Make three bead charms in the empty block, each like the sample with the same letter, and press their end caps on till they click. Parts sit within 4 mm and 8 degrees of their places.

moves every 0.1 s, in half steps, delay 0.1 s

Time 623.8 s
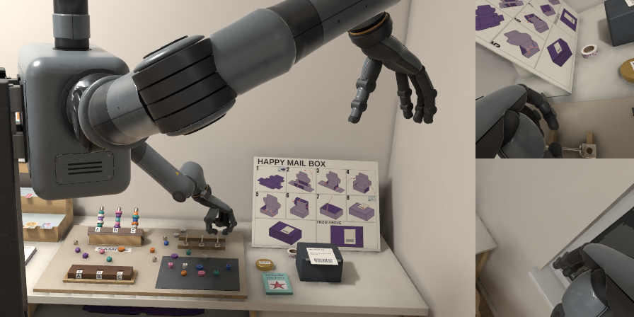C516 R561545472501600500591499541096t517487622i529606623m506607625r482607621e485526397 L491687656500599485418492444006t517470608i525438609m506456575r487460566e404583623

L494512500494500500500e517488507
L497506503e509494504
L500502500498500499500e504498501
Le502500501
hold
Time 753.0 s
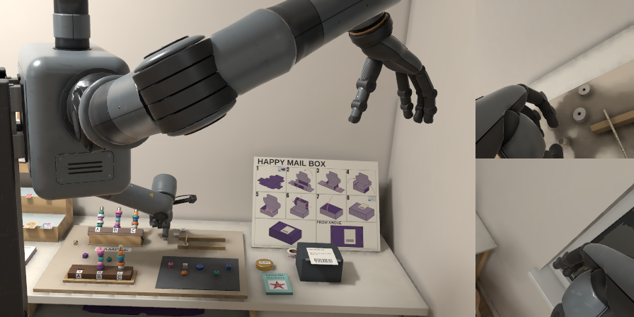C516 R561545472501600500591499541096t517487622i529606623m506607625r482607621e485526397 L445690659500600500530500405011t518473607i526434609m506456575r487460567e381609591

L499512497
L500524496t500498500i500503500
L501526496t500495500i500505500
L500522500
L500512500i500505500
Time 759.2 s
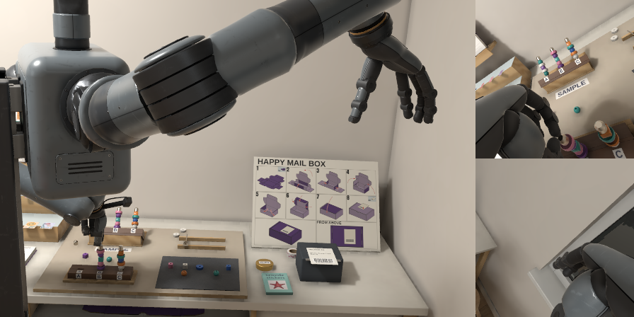C516 R561545472501600500591499541096t517487622i529606623m506607625r482607621e485526397 L410668593500600500530500405000t517463608i524449609m506456574r487459567e338581554

L500510500t500496500
L500518500t500498500
L500528500t501498498i500503498r500500499
L498536499t501497498i500505497m500500497r500500497
L498536499t501495498i499506497
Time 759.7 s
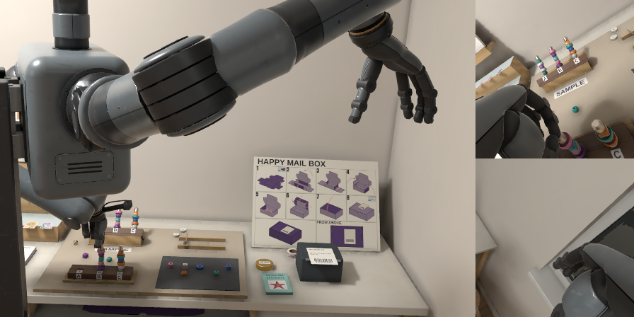C516 R561545471501600500591499541096t517487622i529606623m506607625r482607621e485526397 L410671593501600501530501405000t517461605i524450606m506456574r487459566e339583554

L496528499t501495500i500505500m500500497r500500497
L494510498m500500497r500500497
L496492499t501495500m500500497e495492502
L497486501t501498501i500500501m500500499r500500499
L500486500t501505501i501491501m500500503r500500503
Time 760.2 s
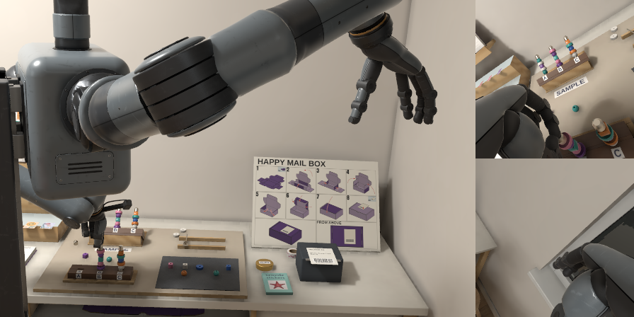C516 R561545472501600500591499541096t517487622i529606623m506607625r482607621e485526397 L410670593500600500530500405000t517461606i524451608m506456569r487459562e338581554

Lt500510502i501486501m500500506r500500505
Lt500510502i501488501
Lt500506500r500500502
L499500502
Li500499500
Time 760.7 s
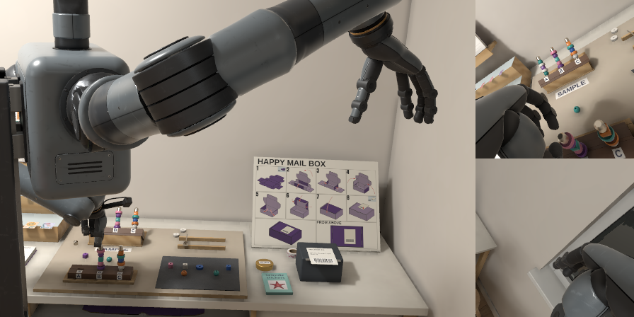C516 R561545472501600500591499541096t517487622i529606623m506607625r482607621e485526397 L410668593500600500530500405007t517470607i525437609m506456575r487459567e338581554

hold
L500500500
L503502503
L502512505
L501524503
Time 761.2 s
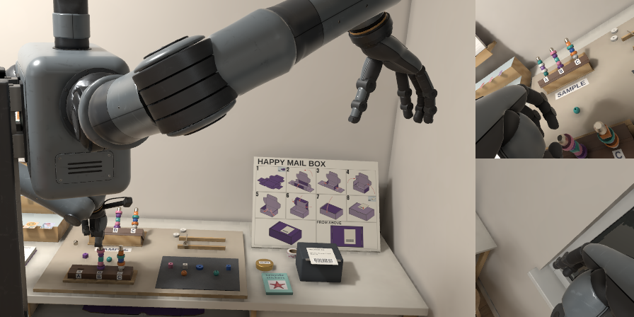C516 R561545472501600500591499541096t517487622i529606623m506607625r482607621e485526397 L410670593500600500530500405008t517471607i525436609m506456575r487459567e339582554

L502524501
L502514501
hold
hold
Lt500495501i500505500
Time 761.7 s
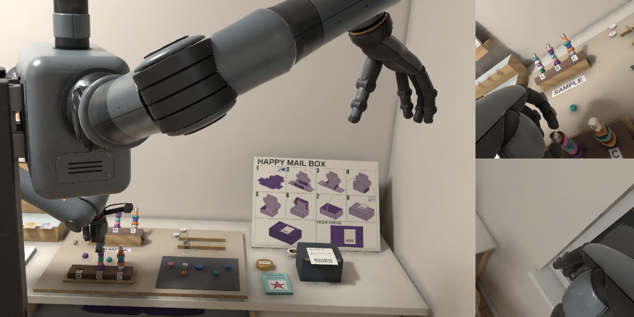C516 R561545472501600500591499541096t517487622i529606623m506607625r482607621e485526397 L410673594500600500530500405008t517471607i525436609m506456575r487459567e340584554

hold
Lt500496500i500505500
Lt500498500i500505500
Lt500501499i500502499
Lt501498498i500503498m500500498r500500498
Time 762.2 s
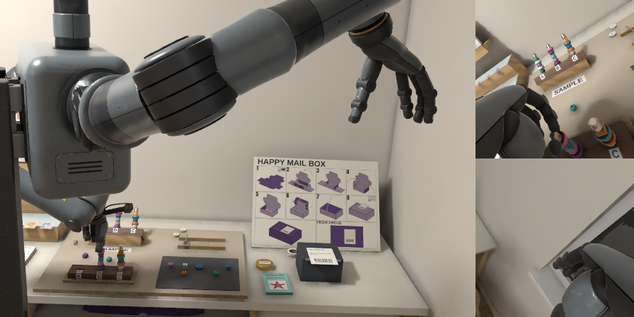C516 R561545472501600500591499541096t517487622i529606623m506607625r482607621e485526397 L410673594500600500530500405002t517467608i525442610m506456575r487459567e340584554

Lt501495497i500504497m500500497r500500497
hold
L500496500t501494498i500506498m500500497r500500497
L500492500m500500497r500500497
L500492500m500500497
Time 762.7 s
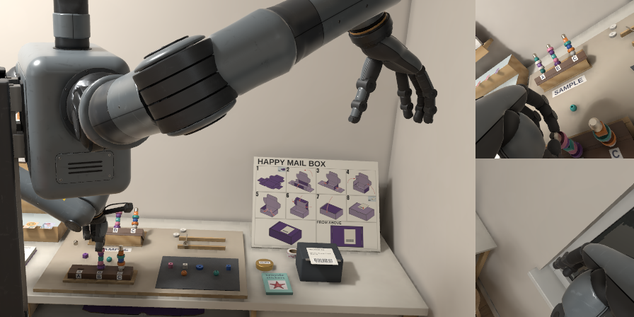C516 R561545472501600500591499541096t517487622i529606623m506607625r482607621e485526397 L410672594500600500530500405001t517467607i525443609m506456571r487459562e340583554

L500494500i500506497m500500497r500500497
L500498500
Lm500500497r500499497
L500500500
Lm500500497r500499498
L500502500
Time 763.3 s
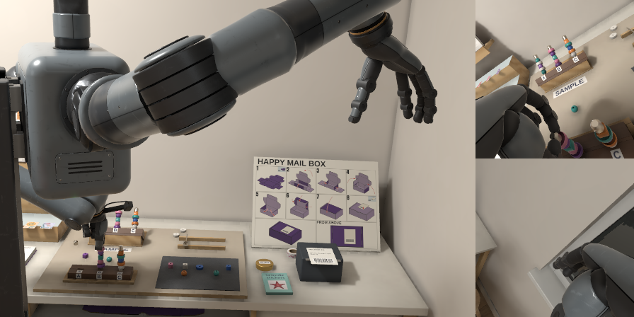C516 R561545472501600500591499541096t517487622i529606623m506607625r482607621e485526397 L410671594500600500530500405001t517467607i525443609m506456566r487458558e339583554

L500508500
L500510500t501497499i500503498
Lt500501500i500501500m500500501r500500501
L500502500i500499500
Lt500502500i500498500
